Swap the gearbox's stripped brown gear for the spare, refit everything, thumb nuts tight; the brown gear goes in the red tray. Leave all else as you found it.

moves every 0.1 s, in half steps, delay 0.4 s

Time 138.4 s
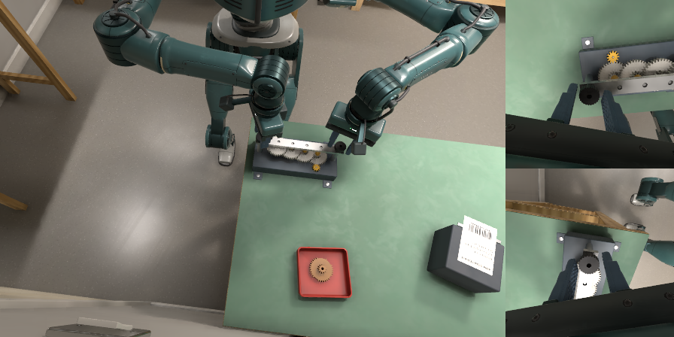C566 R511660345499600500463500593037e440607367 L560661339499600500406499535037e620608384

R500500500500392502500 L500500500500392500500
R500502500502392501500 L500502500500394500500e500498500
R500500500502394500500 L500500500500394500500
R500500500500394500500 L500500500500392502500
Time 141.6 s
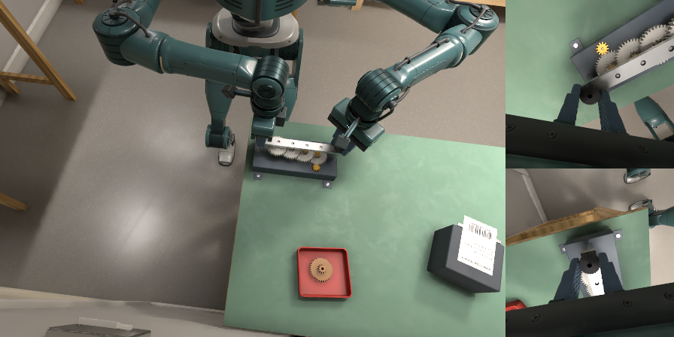C566 R511660344500600500524500597027e440606367 L560661339500600501444499583027e620608384

R501502504500608500500 L496500501500608498500
R501502504500608500500 L496500501500608500500
R501502504500608500500 L496500501500608500500
R501502504500608498500 L498500500500608500500e500500500
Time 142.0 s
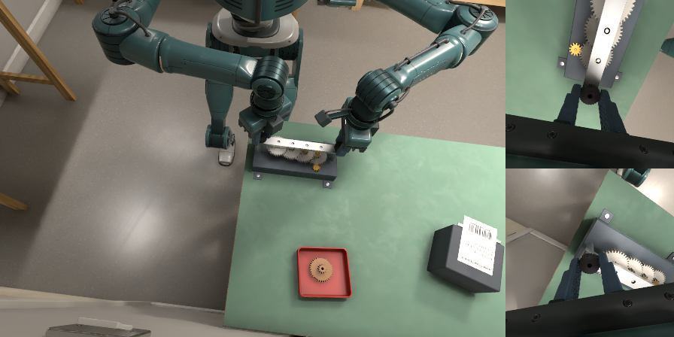C566 R511660344500600500586500551027e439605367 L560661339500600501519499598027e619609384

R501502504500610498500 L498500500500608500500
R501502504500610498500 L498500500500610500500
R500500502500608500500 L499500502500610500500
R500500502502608500500e502488501 L499500502500608500500e502498500
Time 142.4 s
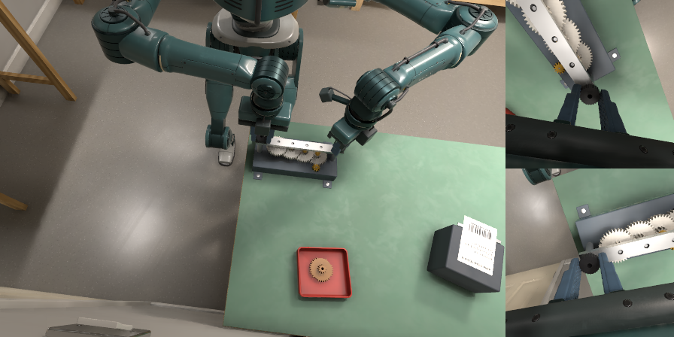C566 R511660344500600500597500476027e439605367 L560661338501600500583499555027e619609384

R500500502501602498510 L499500502500600498510
R500500502500564500500 L499500502500564498500
R500498500500524500500 L500498500500524500500
L502498500
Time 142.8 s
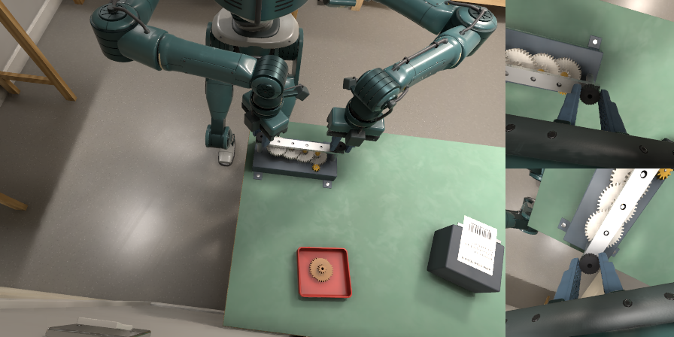C566 R511660344500600499551499414027e439604367 L560661338500600500598500479027e619609384

L502500500502500500500
L500500500
L500500500500500500500
hold
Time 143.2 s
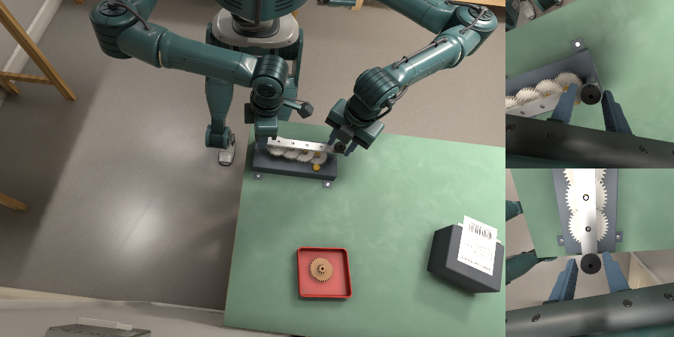C566 R511660345500600500505500400037e439602367 L560661339500600499577499436037e619609384

hold
R500500500500456500500 L500500500500456500500
R500500500500412500500 L500500500500412500500
R500500500498394500500 L500500500500394500500e500496500
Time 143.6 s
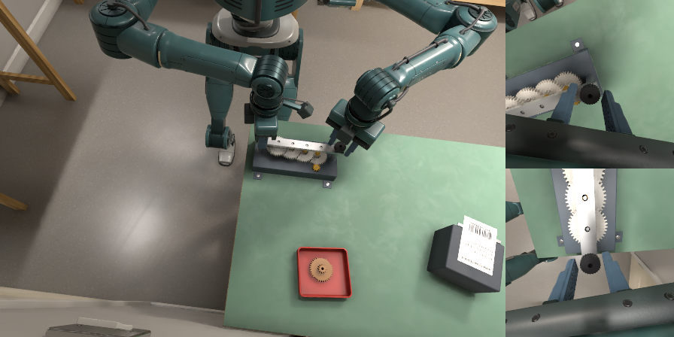C566 R511660344500600500504500400037e439602367 L560660338500600500577500436037e619609384

R500500500499392502500 L500500500500392500500
R500500502500392502500 L500500500500392502500
R500500502500392500500e502502500 L500502500500392502500e500496500
R500500500500392500500 L500500500500392500500
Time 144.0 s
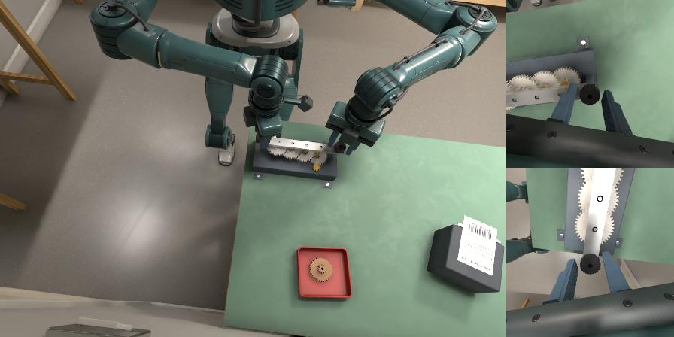C566 R511660344501600500535500406037e439603367 L560660339500600500593500462037e619609384

R500500500500392500500 L500498500500392500500
R500500500500392500500 L500500500500392500500
R500500500500392500500 L500500500500392500500e500496500
R500500500500392500500 L500500500500392500500
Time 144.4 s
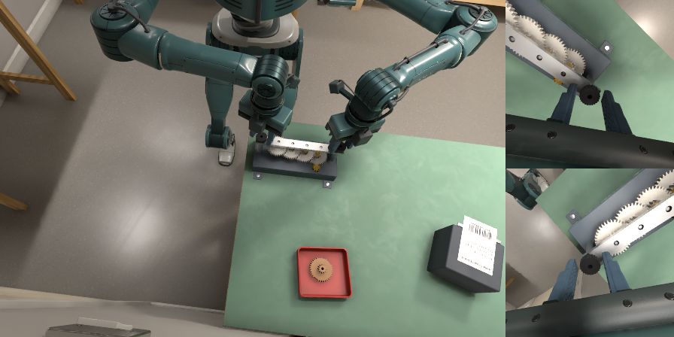C566 R511660345500600500591499459037e439603367 L560661339500600500592500539037e619609384

R500500500500394500500 L500500500500392502500
R500500500500392500500 L500502500500392502500
R500500500498392500500 L500500500500392500500e500496500
R500500500498392500500 L500500500500392500500
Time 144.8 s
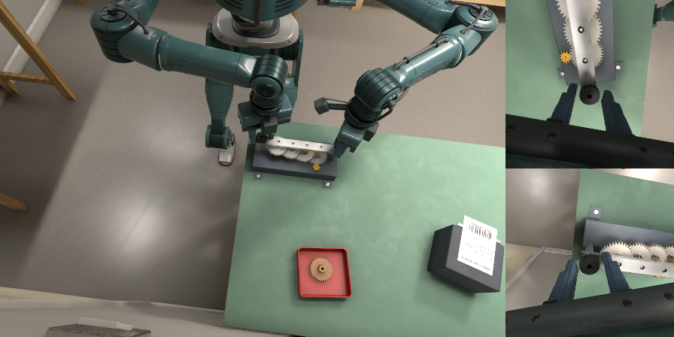C566 R511660345501600500593499536037e439605367 L560661339501600500536500593037e619608384

R500500500500392502500 L500500500500392500500
R500500500500392502500 L500502500500392502500e503496503
R500500500500392500500 L500500500500392502500
R500500500500394500500 L500498500500392500500
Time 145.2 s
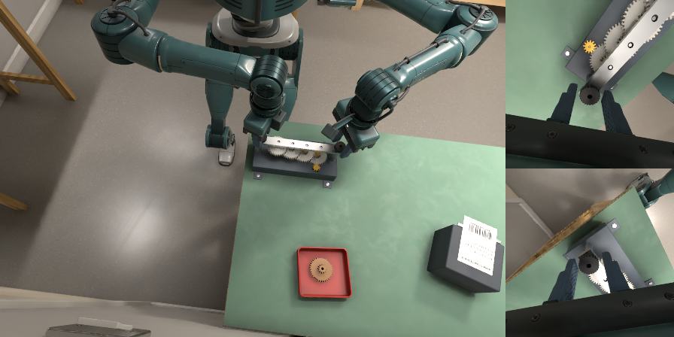C566 R511660345501600500540500592037e439605367 L560661339500600500459500591037e619608384

R500500500500392502500 L500500500500392500500
R500500500500392502500 L500502500500392500500e500496500
R500500500500392500500 L502500500500392502500
R500500500500392500500 L500500500500392502500
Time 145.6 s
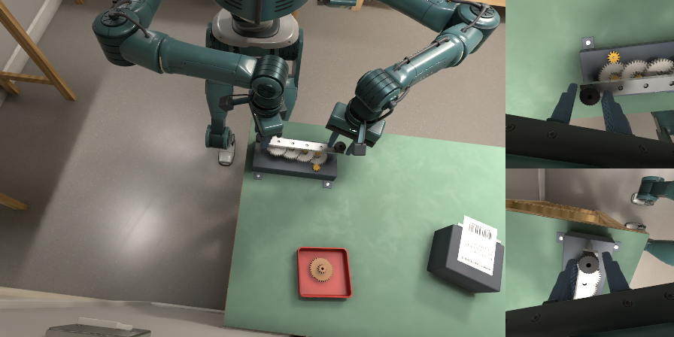C566 R511660345500600500463500593037e439607367 L560661339500600500406500535037e620607384

R500500500500392502500 L500502500500392500500
R500500500500392502500 L500500500500392500500e498494499
R500500500502394500500 L500500500500392500500
R500500500502392500500 L500500500500392500500
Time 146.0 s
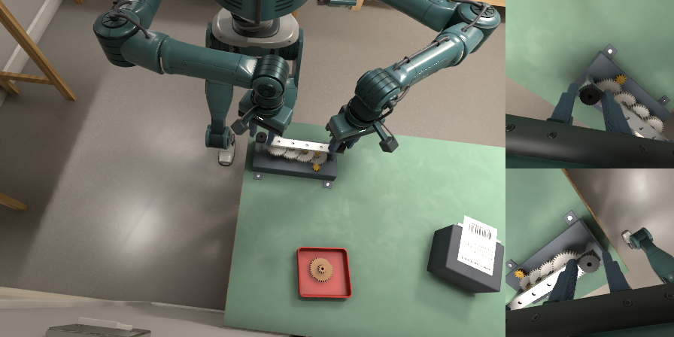C566 R511660345500600500408500539037e439607367 L560661339500600500409500458037e620607384

R500500500500400500500 L500500500500400500500
R500500500500436500500 L500500500498436500500
R500500500500476500500 L500500500498476500500
hold
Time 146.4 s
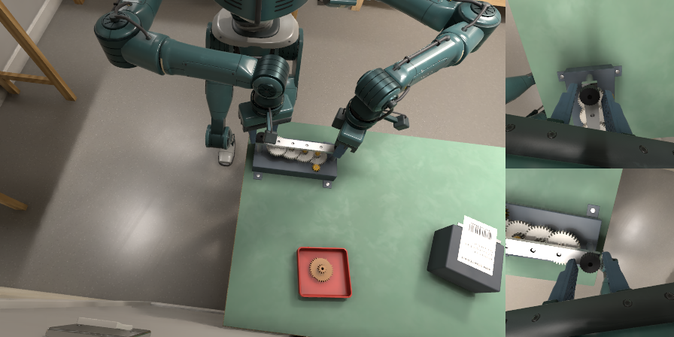C566 R511660345500600500408500462037e440608367 L560661339500600500467500406037e620607384

R500502500500500500463 L500500500500500500463
hold
hold
hold
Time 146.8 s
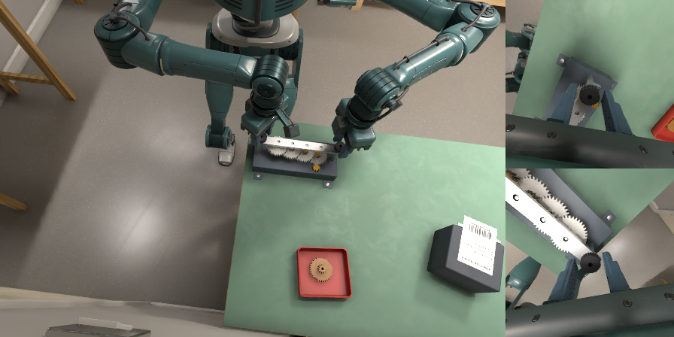C566 R511660345500600500436500423037e439608367 L560661339500600499514499401037e620607384

R500500502500508500500 L500500500500508500500
R500500502500544500500 L500500500500544500500e498494499
R500500502500584500500 L500500500500584500500
R500500502500604500500 L500500500500604500500
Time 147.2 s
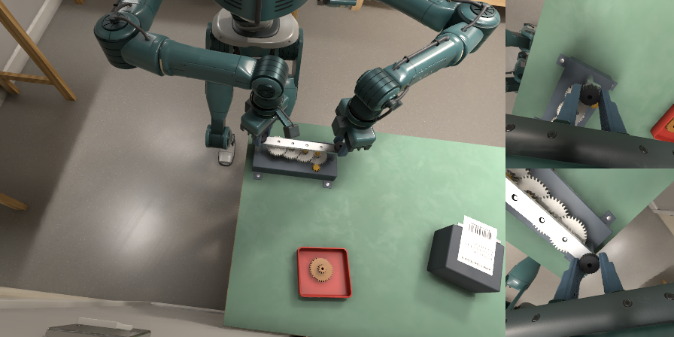C566 R511660344500600500436500423027e439608367 L560661339500600499514499401027e620607384

R500500502500608500500 L500500500500608500500
R500500502500608500500 L500500500500608498500e500498500
R500500502500608500500 L500500500500608498500
R500500502500608500500 L500500500500608498500
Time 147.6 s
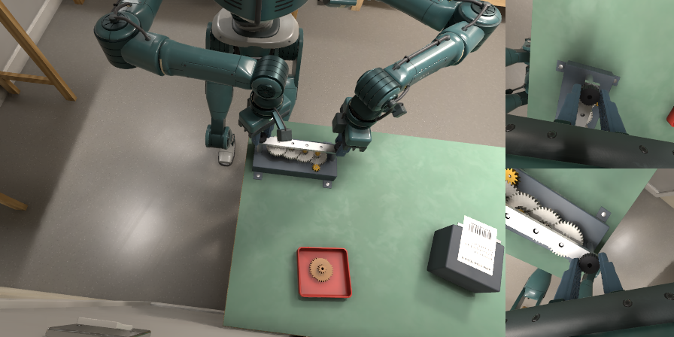C566 R511660344500600500416500446027e439608367 L560661339500600499483499401027e620607384

R500500502500608500500 L500500500500608498500
R500500502500608500500 L500500500500608498500e500496500
R500500502500608500500 L500500502500608498500
R500500502498608500500 L502500501500608498500
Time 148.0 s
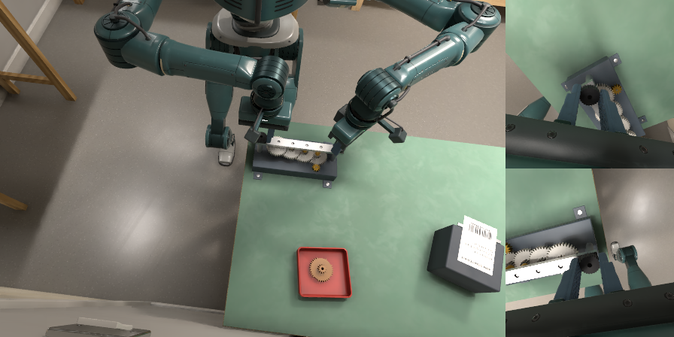C566 R511660344500600500402500522027e440608367 L560661338499600500418499442027e620607384

R500500502498608500500 L502500501500608498500
R499500502498608500500 L502500500500608498500
R499500502498608500500 L502500500498608499500e498494499
R499500502498608500500e500492500 L502500500498608499500
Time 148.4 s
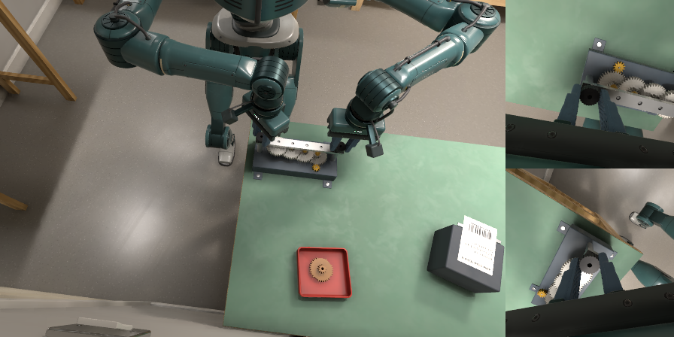C566 R511660344500600501447499585027e440607367 L560661338499600500402499518027e620607384

R499500502498608500500 L502500500498608499500
R500500502498608500500 L502500500498608499500
R500500502498608500500 L502500500498608499500
R500500502498608500500 L502500500496610499500
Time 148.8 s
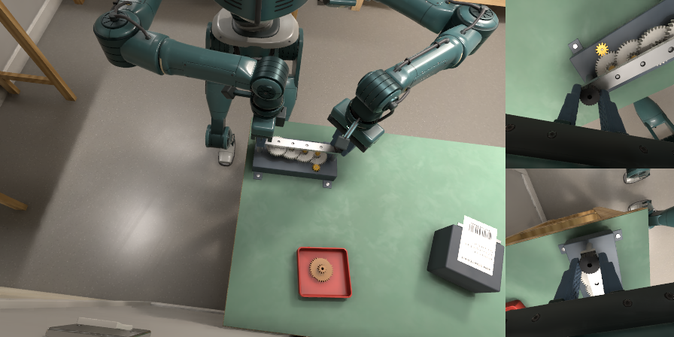C566 R511660344500600501523499597027e439607367 L560661339499600501444499583027e620608384

R499500502500608500500 L502500500496608499500
R501500504500610500500 L502500500498608499500
R501500504500610500500e500488502 L502500500498610500500e502498500
R500500502500610500500 L500500502500612500500
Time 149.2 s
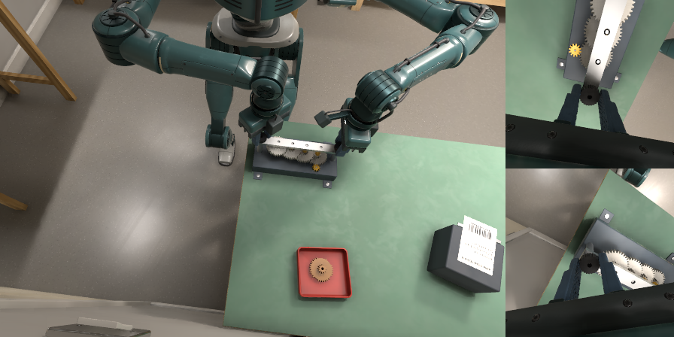C566 R511660344501600500585499552027e439606367 L560661339500600502519498598027e619608384

R500500500500610500500 L500500502500610500500
R500500498500612500500 L500500502500612498500e500500500
R498500499500614500500 L500502502500614498500
R498500500500612500500 L502502501500612498500
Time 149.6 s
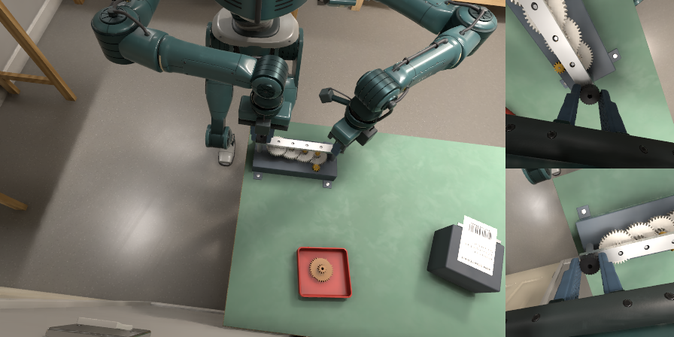C566 R511660345500600500597500477027e439605367 L560661338500600500583500556027e620609384

R498500500500604500500 L502502501501604498500
R499500502500568500500 L502500501501568498500e500496500
L502500501500528500500
R500500502500506500500
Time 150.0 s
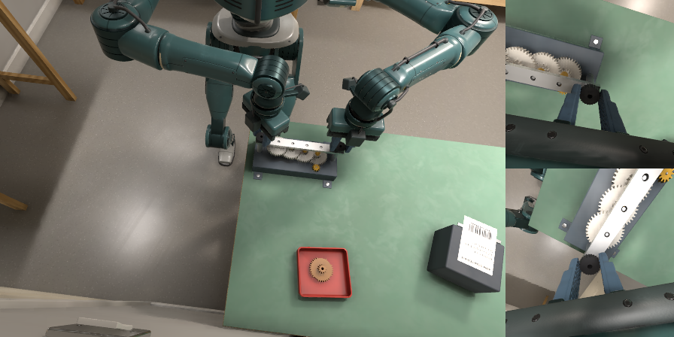C566 R511660344500600500552500414027e440603367 L560661338500600499598500481027e620609384

L502500500500502500500
hold
R500500502500502500500 L502500500500504500500
R500500502500512500500 L502500500500514500500
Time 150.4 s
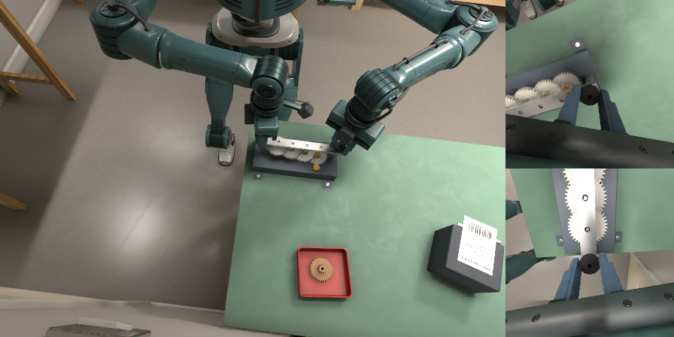C566 R511660344500600499506499400026e440602367 L560661339500600500577500437026e620609384

R500500502500522500500 L502500500500522498500
R500500502500518500500 L502500500500518498500
hold
L502500500500506500500
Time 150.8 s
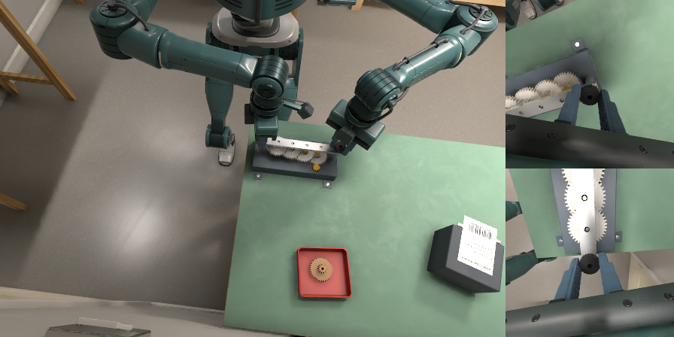C566 R511660344500600499504499400026e440602367 L560661339500600500577500436026e620609384

hold
hold
R499498502500502500524 L502500500500502500524
R499494502 L502494500
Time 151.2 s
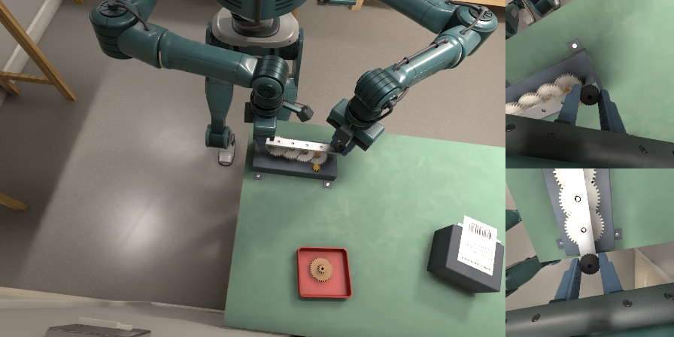C566 R511660344500600499495499400026e440602367 L560661339500600500571500429027e620609384

R500478500 L500478500
R500462502500500500540 L500462502500500500540
R496460509500492500500 L510454514500492500533
R492466518500482500500 L524454529500482500500
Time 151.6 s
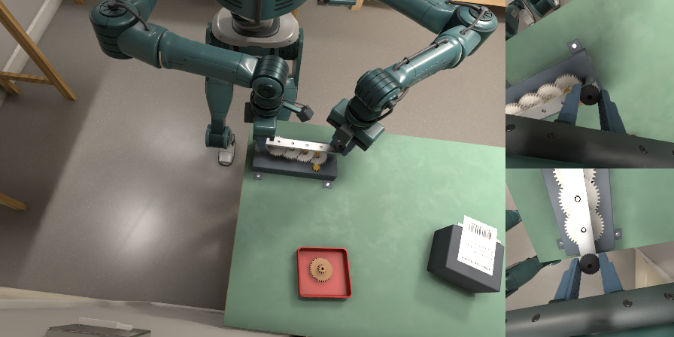C566 R511660344500600500494500400031e439602367 L560661338500600500570500429029e620609384

R486466528500474500500 L538452546500472500500
R481466540500470502500 L549450560502464500500
R476466545502468501500 L555454567502464500500
R476468547502466500500 L555462565500466500500
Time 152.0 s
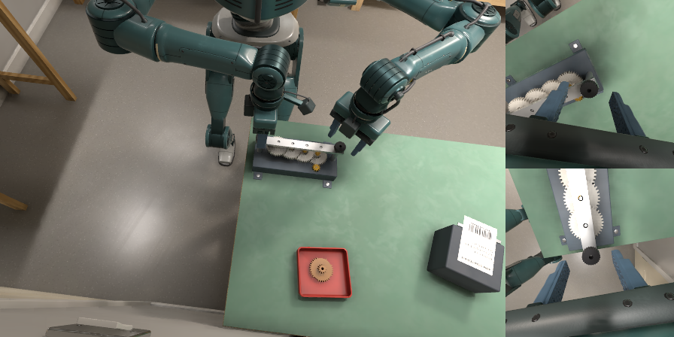C566 R511654345500600499496499400067e439599368 L561654340500600500571500430065e621607385

R475472549500466500500 L543476551500472500500
R475474549500468500500 L529490536502482500500
R474478547500470500500 L514496517502490500500
R477484543502472501500 L505498505
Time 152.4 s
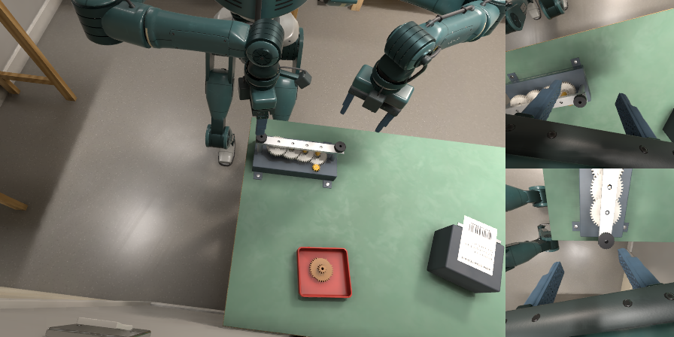C566 R507647353500600500517500401080e434595369 L571644351500600500586500448080e629604396

R483492533502478501500
R489496523500486500500
R495498512500492500500 L500502500
hold
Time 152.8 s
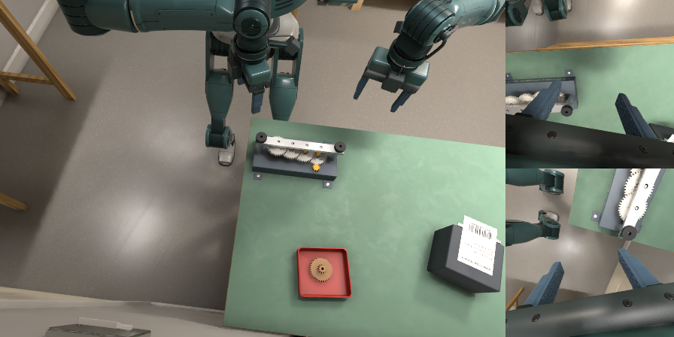C566 R502641363500600499540499408080e427593372 L577641359500600500592500462080e634604405

R500500500
hold
hold
hold
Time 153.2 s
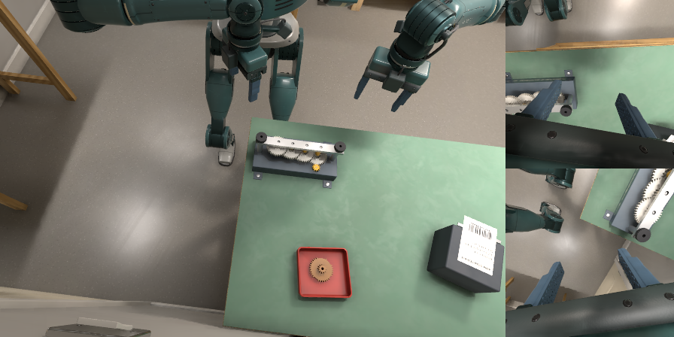C566 R499640369500600499551499414080e424593373 L578641359500600500592500462080e634604405

hold
hold
hold
hold
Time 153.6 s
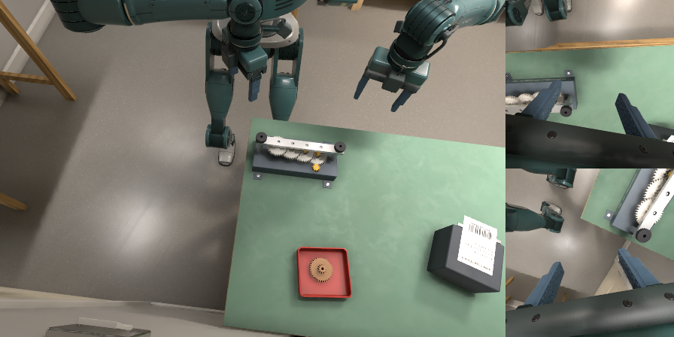C566 R499640369500600500551500414080e424593373 L578641359500600500592500462080e634604405

hold
hold
hold
hold
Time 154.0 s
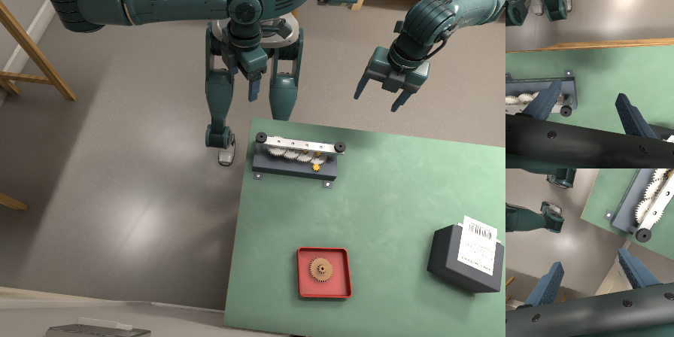C566 R499640369500600500551500414080e424593373 L578641359500600500592500462080e634604405

done
